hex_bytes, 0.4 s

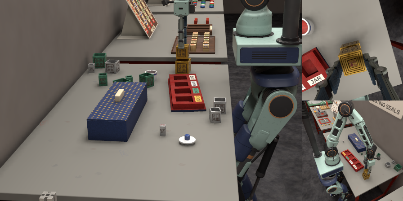R 121 478 1968, -1 100 0, 23 0 97, 49. Base. Camera 614, -1 35 94, 100 3 0

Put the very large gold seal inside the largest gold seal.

7E77F3876800800800B66800800800
